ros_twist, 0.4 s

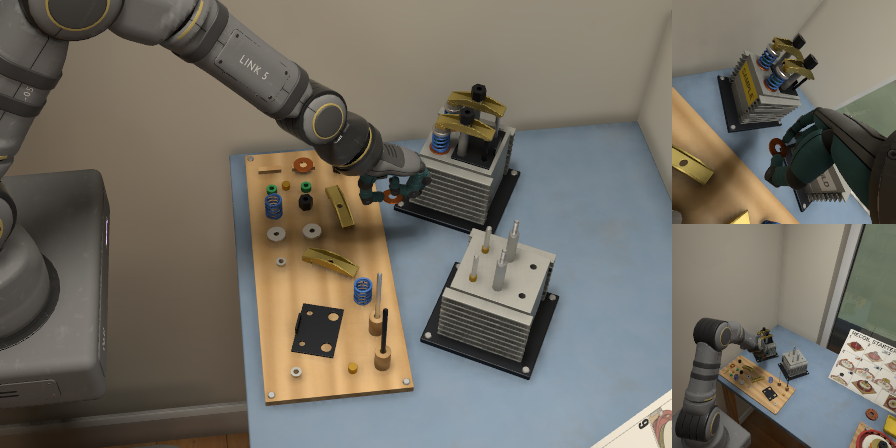R 531 127 86, 0 1 -100, 100 9 0, 12, tips 15 22 91, 15 56 92, 5 37 54. Base. Camera 355 -720 1071, 8 64 -77, 99 -12 0

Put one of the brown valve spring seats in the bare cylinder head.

twist: {linear: {x: 0.067, y: -0.069, z: 0.042}, angular: {x: 0.01, y: -0.02, z: -0.69}}
gripper: {position: 0.000}
thumb: {thumb_x: 0.000, thumb_y: 0.000, thumb_z: 0.000}
index: {index_x: 0.000, index_y: 0.000, index_z: 0.000}
middle: {middle_x: 0.000, middle_y: 0.000, middle_z: 0.000}
cmd_vel: {linear: {x: 0.000, y: 0.000}, angular: {z: 0.000}}
